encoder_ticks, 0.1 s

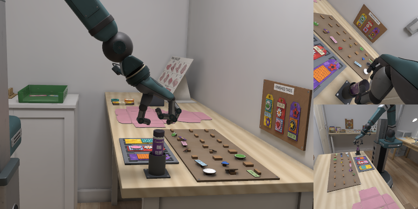R joints 87 10 131 2 -1, 98 -461 124, 0 -1 -100, 6 -100 1, 27, tips 16 18 106, 16 76 108, 6 43 74. Torso joints 595. Base. Camera -810 -296 343, 97 -17 -17, -16 -99 4
3039,2157,3537,2070,2042,27,16,18,106,16,76,108,6,43,74,595,0,0,2048

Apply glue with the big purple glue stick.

3062,2153,3541,2077,2041,26,16,18,106,16,76,108,6,44,74,595,0,0,2048
